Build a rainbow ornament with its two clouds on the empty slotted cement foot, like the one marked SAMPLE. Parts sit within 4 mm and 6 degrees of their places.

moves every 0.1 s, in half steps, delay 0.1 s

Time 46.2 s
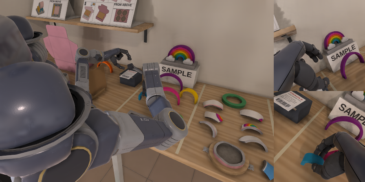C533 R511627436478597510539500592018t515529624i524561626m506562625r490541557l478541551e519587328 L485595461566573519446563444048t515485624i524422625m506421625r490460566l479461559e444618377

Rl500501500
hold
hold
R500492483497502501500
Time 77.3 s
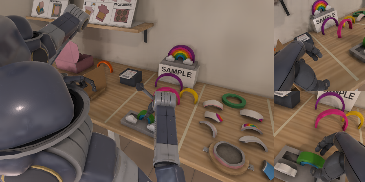C533 R514629393462590522551501586050t515514624i523579626m506578625r490542559l478541553e519607284 L444615414548587495437531428057t515489624i524417626m507417625r490460566l479461559e448536438

R511472487503502499500r500500504l501497504 L579488516504508495500e635478385
R518464474501508498500l501498503 L587482523505510493500e595438383
R526460456501514496500r500500502 L591476531502512494500e565424379
R534462434502522494500r500500502l500500501 L591472537502512494500e551440376
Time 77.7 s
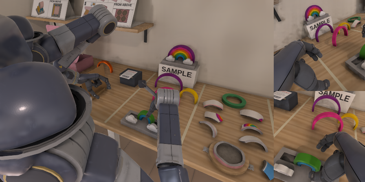C533 R518622389464590524554500584058t515510624i523583625m506583625r490542564l479538558e519606280 L463613419551586492433534434057t515489624i524417626m507417625r490460566l479461559e471526412

R539468416502528494500r500499501l500500501 L590470539501514496500e543464380
R541472411502528494500r500499501 L589470541501516498500e535484391
R543472411502526494500r500499501l500501501 L589470541498514499500e529500402
R543474411501522496500 L592470540497512503500e524516411
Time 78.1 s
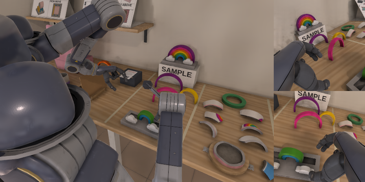C533 R528615371474591533570495571059t515510624i523583625m506583625r490541565l479538559e511610266 L484606427552584486427535442057t515489624i524417626m507417625r490460566l479461559e479522388

R543472411500520500500 L593470538494512506500e522528421
R545472412497518501500 L594474534492508510500e515532440
R545472412497518501500 L597478531491506512500e505512463
R545470412497516501500 L598482529489502513500e498498487
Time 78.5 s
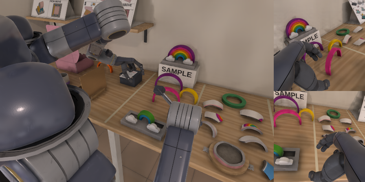C533 R537610354479591537580494560059t515510624i523583625m506583625r490540566l478539559e505610258 L502601434547586478421529446057t515489624i524417626m507417625r490460566l479461559e482526376

R546470413495516502500 L595486530488498515500e499498497
R546470414493516502500 L596494528488494517500e503508503
R546472414495514502500 L598502529490492516500e507518511
R546472414495514502500 L595510530493488514500e509528516
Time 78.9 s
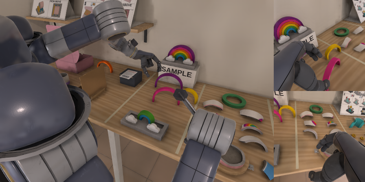C533 R548603334483591537587497549059t515510624i523583625m506583625r490540566l478539559e503607249 L525598439537587468419514443057t515489624i524417626m507417625r490460566l479461559e482526375

R542470418495512502500 L593516531495484513500e510538519
R540472425496508501500 L591524531498482510500e512548521
R533476438496506501500 L589532530499482508500e511556529
R523482453497504501500 L586542527502482507500e509564533
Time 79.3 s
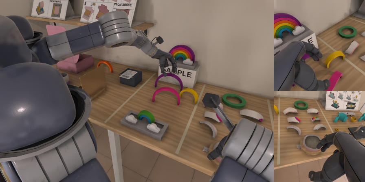C533 R559597314485592535591500541059t515510624i523583625m506583625r490540566l478539559e503600241 L550602446532589467425503434057t515489624i524416626m507417625r490460566l479461559e484536380

R513488469 L577550523502482505500e506568536
R505494487 L563556514503486503500
L545556506503490503500
L525548501
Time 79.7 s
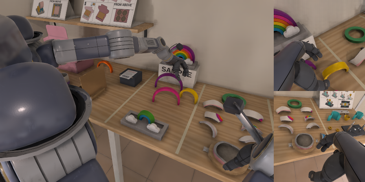C533 R562595308485593535592500540059t515510624i523583625m506583625r490540566l478539559e503598239 L566612448532590471432500427057t515489624i524416626m507417625r490460566l479461559e485547385

L511536500502496501500
L502518501
hold
hold
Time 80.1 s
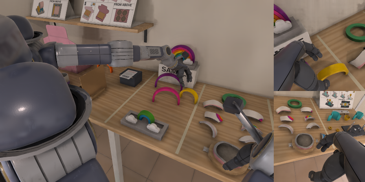C533 R562595309485593534592500540059t515510624i523583625m506583625r490540566l478539559e503598239 L570620448532591472434500425057t515489624i524416626m507417625r490460566l479461559e485555388

hold
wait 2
L493498502
hold
hold
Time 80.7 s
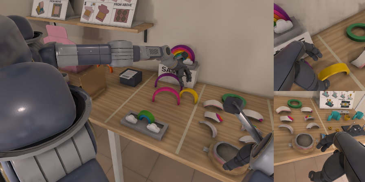C533 R562595309485593534592500540059t515510624i523583625m506583625r490540566l478539559e503598239 L570620449532591473434500424057t515489624i524416626m507417625r490460566l479461559e485554388

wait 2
R497498503 Le500520500
Le499532497
Le497538497
Le496538499
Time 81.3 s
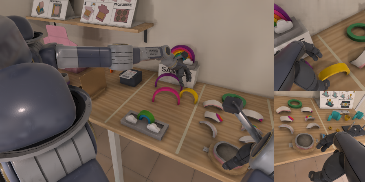C533 R562595309485593534592500540059t515510624i523583625m506583625r490540566l478539559e503598239 L570619449532591473434500425057t515489624i524416626m507417625r490460566l479461559e484560387

R496500499 L496500501e495540502
Le494536506
Le491536507
Le490538511
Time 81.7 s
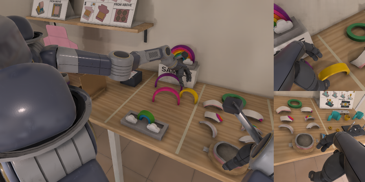C533 R562595309485593534592500540059t515510624i523583625m506583625r490540566l478539559e503598239 L570619449531591473434500425057t515489624i524416626m507417625r490460566l479461559e483566386

Le489536513
R497498501 Le488532515
Le488530517
Le485528518
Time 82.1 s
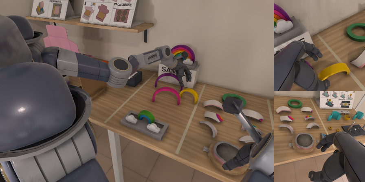C533 R562595309485593534592500540059t515510624i523583625m506583625r490540566l478539559e503598239 L570619449532591473434500425057t515489624i524416626m507417625r490460566l479461559e481574388

Le484528522
Le483526524
Le485522524
Le485520524
